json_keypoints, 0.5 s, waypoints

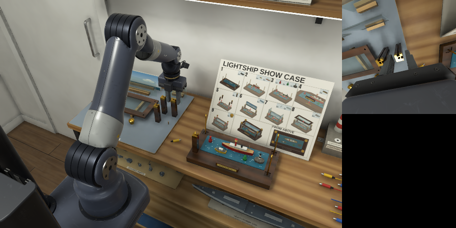R 585 33 100, 0 0 -100, 1 -100 0, 36. Base. Camera -265 -458 877, 65 39 -66, 47 -88 -6
{"arm": {"points": [585.7, 33.2, 219.9, 585.1, 61.1, 99.9, 585.8, 5.6, 99.9]}, "base": [0.0, 0.0, 0.000]}

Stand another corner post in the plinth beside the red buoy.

{"arm": {"points": [585.4, 33.4, 206.8, 585.0, 61.3, 86.8, 585.7, 5.8, 86.7]}}
